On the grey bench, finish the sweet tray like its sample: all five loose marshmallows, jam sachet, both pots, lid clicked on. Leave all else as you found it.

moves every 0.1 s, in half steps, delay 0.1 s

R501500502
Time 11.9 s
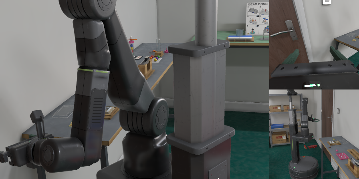C518 R409606479428520567568503573110e471510466

B498497503
B495491512
B490482524
B484472536
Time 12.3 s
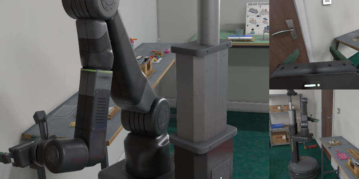C518 R412606478427520565567502574110e474510466

B479464546
B476457555
B474450563
B472445569
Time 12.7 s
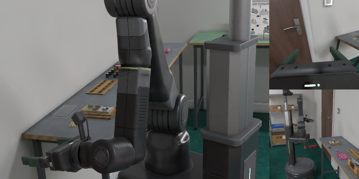C518 R436606468418520553555502584110e496510466

B471443572
B470442574
B470441575
B471442573
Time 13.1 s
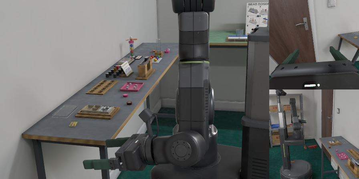C518 R473606461408520534535502594110e531510472

B472446569
R496500502 B474451563
B477457556
B480464547
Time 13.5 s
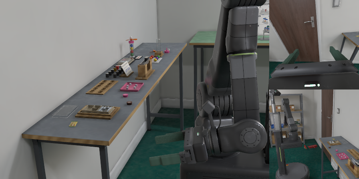C518 R507606461403520514515503599110e563511484

B484472537
B489480525
B494490513
hold
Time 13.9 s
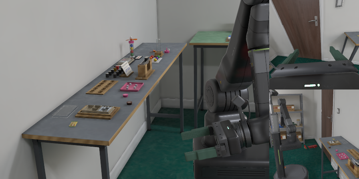C518 R524606465402520504505503600110e579511494

hold
hold
hold
hold
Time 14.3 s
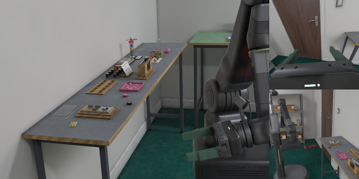C518 R524606464402520504505502600110e580511495

hold
hold
R484498520503504498460
R469498540507510496460
R452498561511518491460
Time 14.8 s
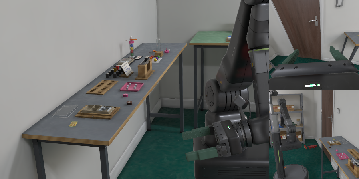C518 R523606466402520506506501600110e579510495

R443498577511522488460
R440498586511526488460
R439498589510528486460
R440498590509530484476
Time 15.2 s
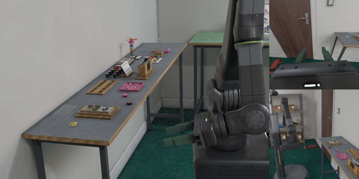C518 R511606481406527523521492597044e571506501

R441498592504530485500
R444500593502532484500
R448500592502534484500
R451500593500534486500
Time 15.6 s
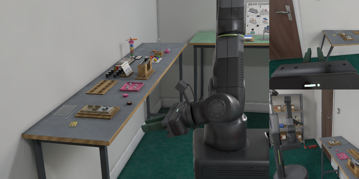C518 R498606501418536544542484590020e561503510

R455500590497534488500
R457500591495534489500
R460502592495534489500
R461502593493534490500
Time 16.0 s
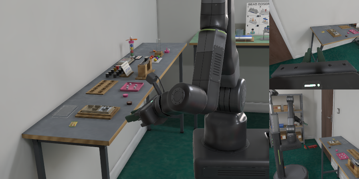C518 R488606521436545563561480576020e553501519

R463502592492534491500
R467502594492534491500
R468504596492534491500
R469506598490534492500
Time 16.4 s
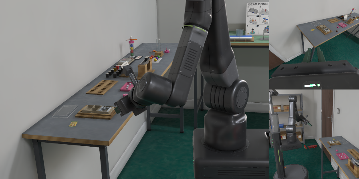C518 R480607541458553574577479560020e546500526

R470504599488532493500
R474504602488532493500
R478506604489530495500
R481508602489530498500
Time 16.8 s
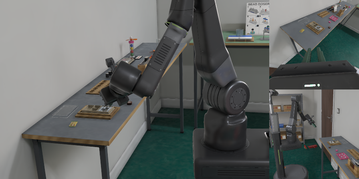C518 R473608563481561577589478540020e539501534

R484508602489528498500
R484508602489526498500
R487508603490524499500
R492508604488524501500
